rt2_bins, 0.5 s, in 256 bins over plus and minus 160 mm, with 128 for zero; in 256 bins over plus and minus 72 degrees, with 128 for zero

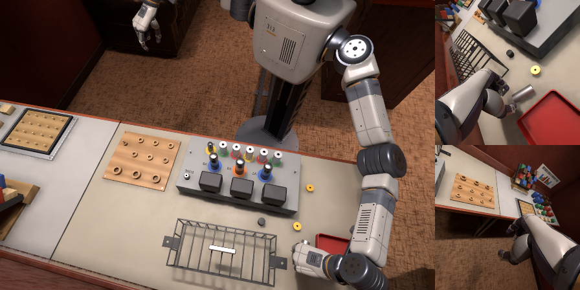R 399 -420 257, 0 0 -100, 100 0 0, 28, tips 14 17 124, 15 77 126, 7 43 75, -10 40 66, -21 39 60. L 591 490 55, -6 16 -99, -31 93 17, 22, tips 15 -21 124, 15 -73 126, 6 -44 74, -10 -40 66, -21 -39 60. Base. Camera 775 334 854, -32 -35 -88, -69 73 -4

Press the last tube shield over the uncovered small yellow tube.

0 128 128 128 128 128 128 183 128 128 128 128 128 128 128 128 128 128 128 128 128 128 128 127 128 97 128 128 128 195 128 128 128 128 128 128 128 128 128 128 128 128 128 128 128 128 128 128
